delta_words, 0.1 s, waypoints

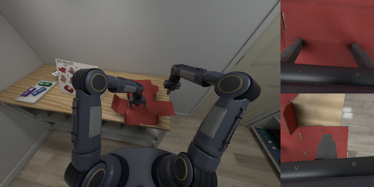R 224 567 501, -7 100 1, 100 7 -1, 0. L -21 654 426, 0 100 0, 100 0 -1, 100. Base. Head 0 49. Camera 669, 0 75 66, 100 0 0

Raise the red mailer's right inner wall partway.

R right 53 down 14 near 42 tipright 3 L down 8 near 1 tipaway 0 open 1 B500500500 E497500
